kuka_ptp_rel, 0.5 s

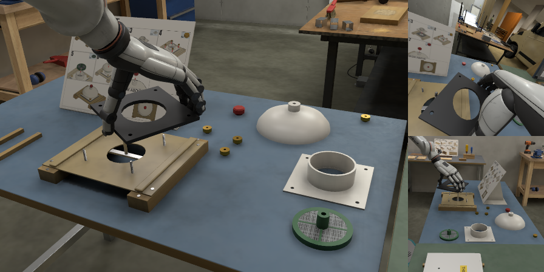R joints -11 10 115 18 20 -18, 635 178 173, -2 19 -98, 99 13 1, 136, tips 22 -22 171, 30 157 172, 6 158 174, -17 158 169, -40 147 145. Torso joints 522. Base. Camera 388 -550 526, 40 79 -47, 88 -47 -4

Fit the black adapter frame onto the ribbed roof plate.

PTP_REL {A1 -6.98, A2 -1.35, A3 1.27, A4 -40.75, A5 0.43, A6 51.70}
SET_thumb({thumb_x -0.9, thumb_y -0.2, thumb_z -1.0})
SET_ring({ring_x -0.4, ring_y -1.5, ring_z -0.2})
